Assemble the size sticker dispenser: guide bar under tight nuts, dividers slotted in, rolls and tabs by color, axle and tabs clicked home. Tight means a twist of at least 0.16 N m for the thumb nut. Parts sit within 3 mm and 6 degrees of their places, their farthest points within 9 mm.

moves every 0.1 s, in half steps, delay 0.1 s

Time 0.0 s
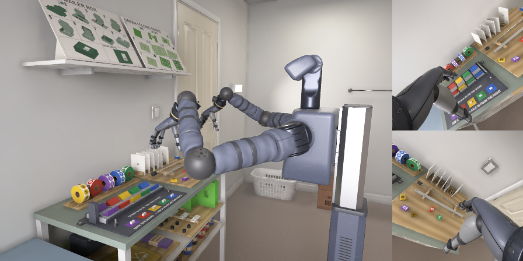C509 R517556616500600500416500554096t515488623i521606624m504606625r487607622l472604602e603545633 L470560514500600500585500447096t515512623i521394624m504394625r487393622l472396602e501554434

hold
B500500506
B500500521
R499500497 L499500497 B500500539
L498500493 B500500550
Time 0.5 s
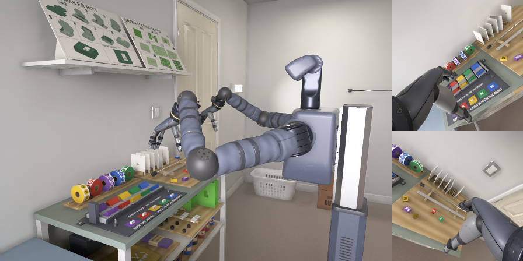C509 R513556613500600500414500550096t515488623i521606624m504606625r487607622l472604602e600545633 L470560509500600500587500450096t515512623i521394624m504394625r487393622l472396602e503554431

R496498492 B500500548
B500500536
B501500517
R505502510 L503498509 B507500503
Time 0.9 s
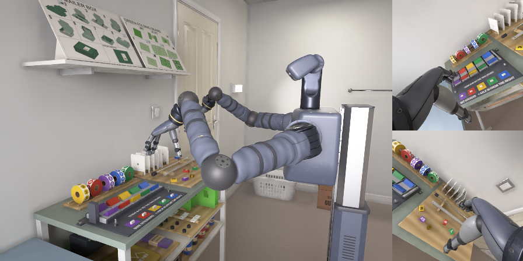C509 R499556596500600500408500539096t515488623i521606624m504606625r487607622l472604602e582545628 L470560488500600500592500461096t515512623i521394624m504394625r487393622l472396602e514554415

R503502509 B520500498
B535500498
B547500499
B555500500
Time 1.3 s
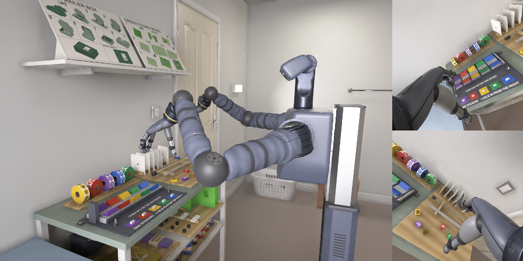C509 R494555600499600500408499539096t515488623i521606624m504606625r487607622l472604602e574545631 L464559492499600500592501461096t515512623i521394624m504394625r487393622l472396602e507554418

B559500500
B557500500
B551500500
B541500500
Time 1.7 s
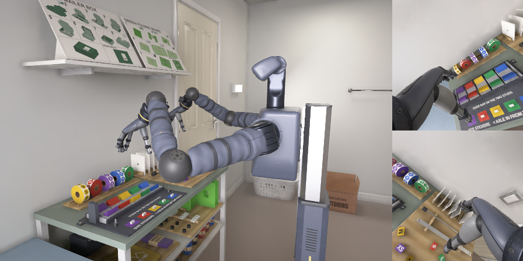C509 R467556612500600500408500539096t515488623i521606624m504606625r487607622l472604602e552545641 L438560504500600500592500461096t515512623i521394624m504394625r487393622l472396602e484554427

B528500500
B512500500
hold
hold
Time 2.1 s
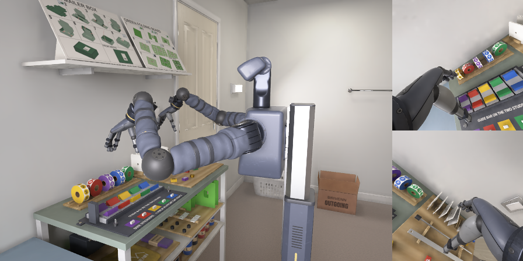C509 R457557616501600500408501539096t515488623i521606624m504606625r487607622l472604602e540545646 L428560508501600500592499461096t515512623i521394624m504394625r487393622l472396602e472554433

hold
hold
hold
hold
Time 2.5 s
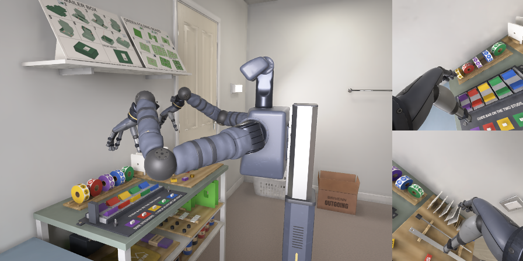C509 R458556615500600500408500539096t515488623i521606624m504606625r487607622l472604602e541545646 L429560507500600500592500461096t515512623i521394624m504394625r487393622l472396602e473554432

hold
hold
Lr500501500
Li501500500m501500500r500518501l500505503
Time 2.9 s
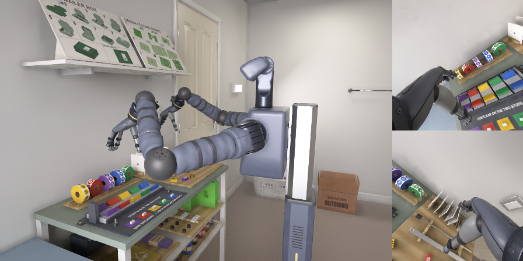C509 R459556615500600500408500539096t515488623i521606624m504606625r487607622l472604602e541545646 L429559507500600500592500461096t515512623i521394624m504394625r487393622l472396602e473554432

Li502500500r500547490l503533506
Li502500500m502500500r502562461l507560489
Lr503542450l507556459
Lr501516459l502527455
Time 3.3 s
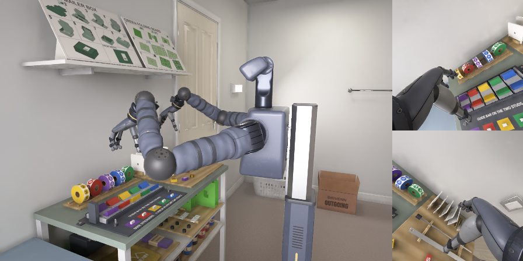C509 R458556615500600500408500539096t515488623i521606624m504606625r487607622l472604602e541545646 L429560507500600500592500461096t515512623i523395624m505394625r488444608l476433607e473554432

Lr501502482l501504471
hold
Lr500500498l501500496
Rr500499500
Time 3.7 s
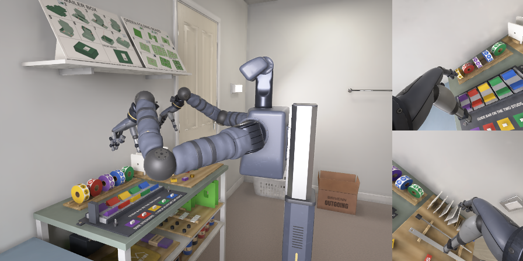C509 R458556615500600500408500539096t515488623i521606624m504606625r487607622l472604602e541545646 L429560507500600500592500461096t515512623i523394624m506394625r490460567l479461561e473554432

Ri501500500m501500500r500482501l500495503
Ri502500500r501452490l503467506
Ri502500500m502500500r502438461l507440489
Rr502458450l507444459
Rr501485463l502473455
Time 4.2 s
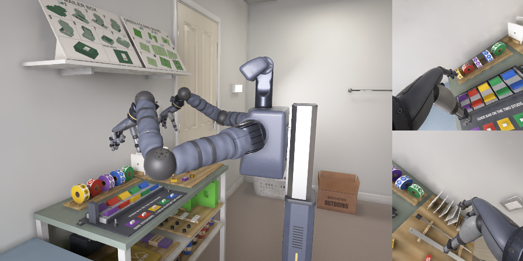C509 R458556615500600500408500539096t515488623i523605624m505606625r488555608l476567607e541545646 L429560507500600500592500461096t515512623i523394624m506394625r490460567l479461559e473554432

Rr501499482l501496474
Rl500501493
Rt500503501i500494501m500497500r500500495l501500495 Lt500497501i500506501m500503500
R506508508t500511501i500485501m500488500 L504506512t500489501i500515501m500512500
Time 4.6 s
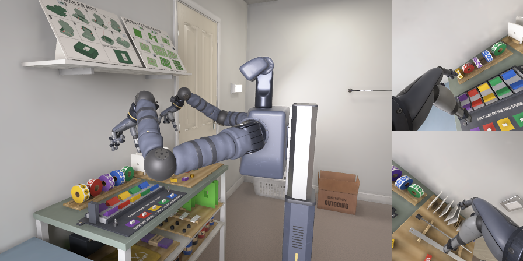C509 R458556615500600500408500539096t515488623i523606624m506606625r490540569l479539564e541545646 L429560507500600500592500461096t515512623i523394624m506394625r490460567l479461559e473554432

R513518517t500512501i501486501m500488500 L510514527t500488501i501514501m500512500
R519528525t500512500i501489500m500488500 L516524546t500488500i501511500m500512500
R523534533500502500500t500511500i500489500m500488500 L520530559500502500500t500489500i500511500m500512500
R527540539t500513500i500489500m500488500 L525536570t500487500i500511500m500512500
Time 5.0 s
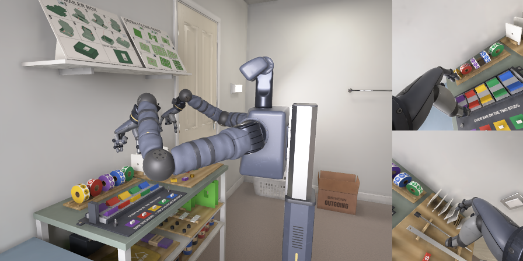C509 R461559618500600500408500539075t515501624i524589626m506593625r490540566l479539559e544547648 L431563512500600500592500461076t515499624i524411626m506407625r490460567l479461559e471556436

R530544542500502500500t500513500i500489500m500488500 L525540576t500487500i500511500m500512500
R532546544t500511500i500488500m500488500 L528542581500502500500t500489500i500512500m500512500
R533548547500502500500t500510500i500494500m500488500 L529544584t500490500i500506500m500512500
R535548548t500509500i500494500m500495500 L531546584t500491500i500506500m500505500
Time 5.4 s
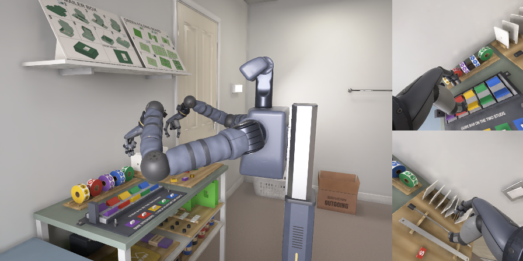C509 R467569627500600500409500540045t515516624i524575626m506577625r490540566l479539559e555552653 L436571528500600500591500460045t515484624i524425626m506423625r490460567l479461559e467560447

R533548545t500503500m500495500 L531546584500502500500t500497500m500505500
R533548545500502500500t500503500 L529544584t500497500e492518569
R533548545t500502499i500497499m500497499 L528544585t500498499i500503499m500503499r500500499e494516568
R533548545500502500500t500502500i500499500m500499500 L528544585501502503500t500498500i500501500m500501500
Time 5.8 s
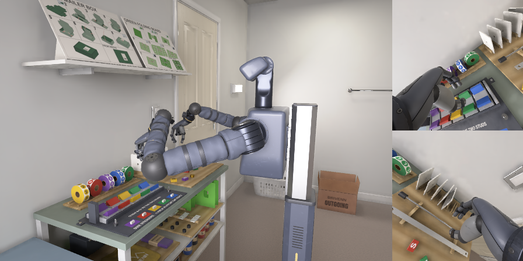C509 R474579637500600500409500542031t515523625i524569626m506569625r490540566l479539559e568555657 L443581547501600500591499459031t515477625i524431626m506431625r490460567l479461559e465565462

R533548545 L531544584
R533550545500502500500i500501500 L529546584500502500500i500499500
R532548544 L529546584
R531548546500502500500 L529546584500502500500
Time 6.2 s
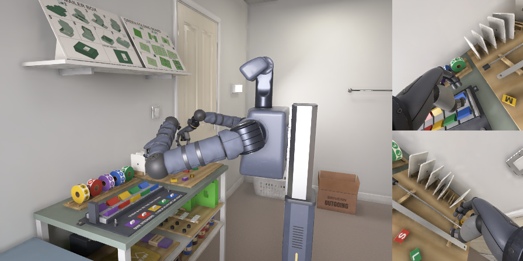C509 R481590647500600500410500543028t515525624i524568626m506568625r490540566l479539559e580557659 L449591565500600500591500457028t515475624i524432626m506432625r490460566l479461559e465569478

R533548547 L529544584
R533548545500502500500 L528542581502502501500e519510568
R532546542 L527542577e521508564
R526538536 L524536567502502501500
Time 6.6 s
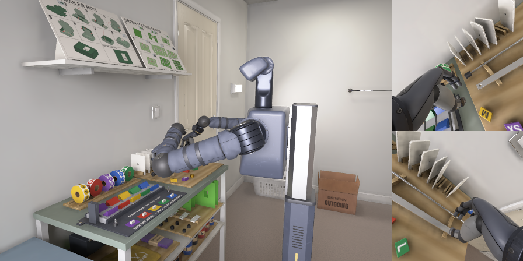C509 R488600656500600500410500544028t515525625i524568625m506568625r490540566l479539559e590557659 L455600583500600499590500456029t515475625i524432625m506432625r490460566l479461559e469573494

R518530527500502500500 L521530556
R513522517 L514522541
R512514515 L509516528
R508508509 L505508516
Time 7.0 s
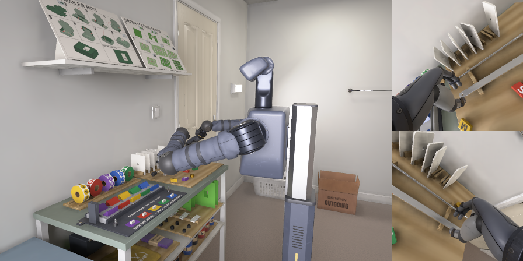C509 R492607663500600500411500545028t515525625i524568625m506568625r490540566l479539559e595557659 L459607596500600500590500455029t515475625i524432625m506432625r490460566l479461559e473575505

R503504503 L505504510
R502502501
hold
R500500500
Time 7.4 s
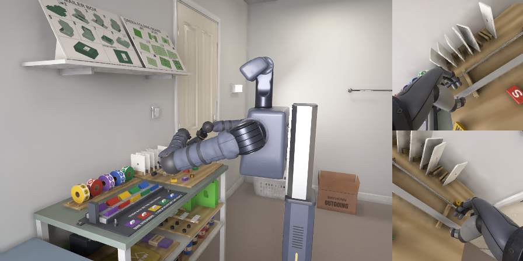C509 R494609664500600500411500545028t515525625i524568625m506568625r490540566l479539559e596556659 L460609598500600500590500456029t515475625i524432625m506432625r490460566l479461559e475575507

hold
hold
R501512498 L500512500498502499500
R501524498 L502524501
R501528498 L502528501
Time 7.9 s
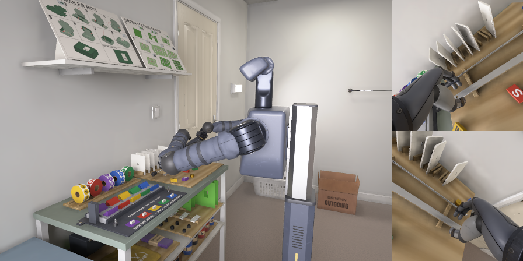C509 R494610664500600500411500545028t515525625i524568625m506568625r490540566l479539559e596556658 L460610598500600499589500455029t515475625i524432625m506432625r490460566l479461559e475575507

R500524500 L500524500
R500514500 L500516500
R501506498 L500508500
hold
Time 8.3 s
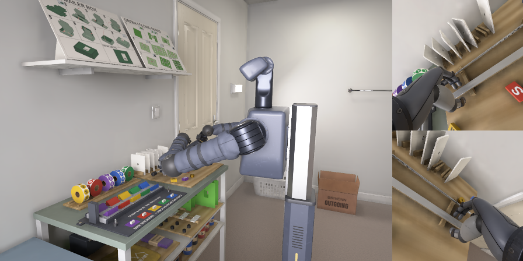C509 R494615664500600500411500545028t515525625i524568625m506568625r490540566l479539559e596558658 L460615598500600499589499455029t515475625i524432625m506432625r490460566l479461559e476578507

R500500500
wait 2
Rt500505500i500496500m500496500 Lt500495500i500504500m500504500
Rt500506500i500495500m500495500 Lm500505500
Ri500495500m500495500 Lt500495500i500505500m500505500
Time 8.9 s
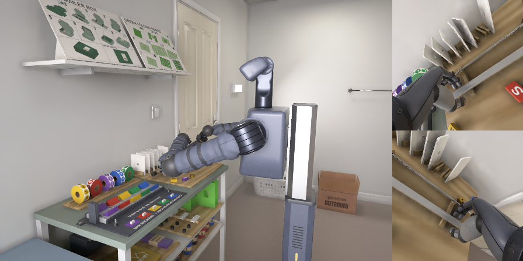C509 R494615664500600500411500545026t515526625i524568625m506567625r490540566l479539559e596558658 L460615599500600499589499455027t515474625i524432625m506433625r490460566l479461559e476578507

Rt500505500i500495500m500495500 Lt500495500i500505500m500505500
Rt500505500i500495500m500495500 Lt500496500i500505500m500505500
Rt500502500i500495500m500494500 Lt500495500i500505500m500506500
Rt500503499i499499500m500498499 Lt500497499i500501500m500501499
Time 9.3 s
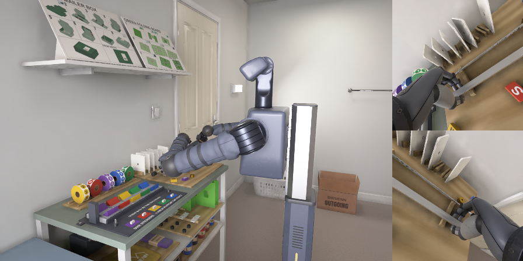C509 R494615664500600500411500545015t515531625i524562626m506561626r490540566l479539559e596558658 L460615599500600499589500455015t515469625i524438626m506439626r490460566l479461559e476578507

Rt500509497i499498499m500498498r500500498l500501499 Lt500492498i499502499m500502498r500500499l500500499
Rt501514495i499496498m500496497r500500497l501500497 Lt501488496i499504498m500504497r500500497l500500497
Rt501512496r500500497l501500497 Lt501488496i499505498m500506497l501500497
Rt501511497i499494498m500493498r500500497l501500497 Lt501488496i499506498m500507497r500500497
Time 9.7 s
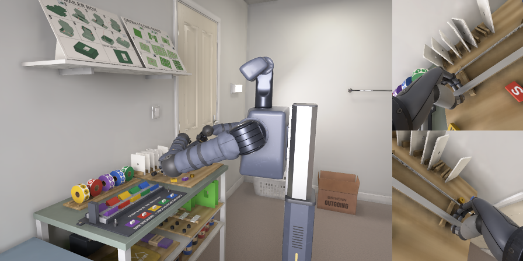C509 R494615664500600500411500545013t515533624i524561626m506561625r490540564l479539558e596558658 L460615599500600499589499455014t515468625i524439625m506439625r490460565l479461558e476578507

Rr500500497 Lr500500497l501499498
Rr500500497l500500498 Ll501499498
Rt501512497r500501497l500500498 Lr500500497l500500498
Ll500500498
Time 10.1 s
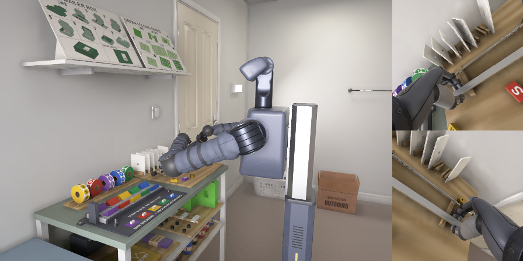C509 R494615664500600500411500545013t515532624i524561625m507561626r490540560l479539555e596558658 L460615598500600499589499455013t515467624i524439625m507439625r490460561l479460555e476578507

R500498500m499494497r500501497l500501498 L500498500r500499497l500500498
R499488497 L499486497
R498476493 L498474493r500499498l500499498
R494468475r500501499l500501499 L494470475e482484477
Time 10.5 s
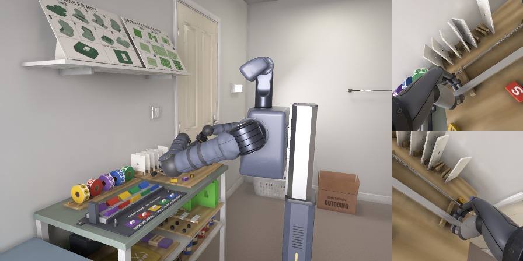C509 R494614664500600500411500545013t515533624i524561625m506561626r490541557l478540552e596558658 L460614598500600499589499455013t515467624i524439625m507439625r490460558l479460553e476577507

R489468452 L488470454
R482474428 L482474428m499506498r500498499l500499499
R479478413r499501499l500501499 L477480412
R475484405 L475486405
